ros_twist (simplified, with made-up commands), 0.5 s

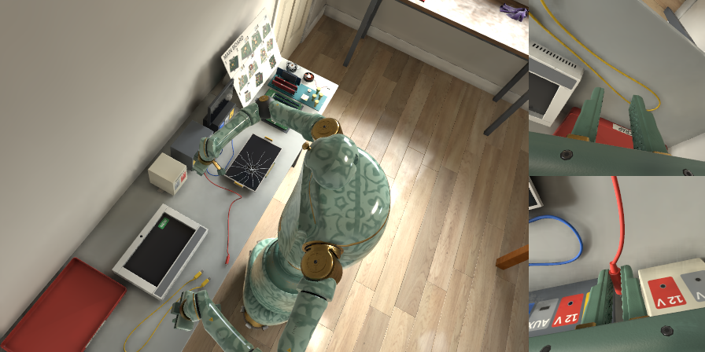R 498 -206 80, 16 -6 -98, 35 94 0, 11. L 457 383 141, 34 0 -94, 0 100 0, 29. Base. Camera 350 618 1525, -7 -51 -86, -98 -12 15

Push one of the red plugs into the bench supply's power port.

right_twist: {linear: {x: 0.020, y: 0.035, z: -0.019}, angular: {x: 0.00, y: 0.00, z: 0.00}}
right_gripper: {position: 0.006}
left_twist: {linear: {x: 0.000, y: 0.000, z: 0.000}, angular: {x: 0.00, y: 0.00, z: 0.00}}
left_gripper: {position: 0.029}
cmd_vel: {linear: {x: 0.000, y: 0.000}, angular: {z: 0.000}}
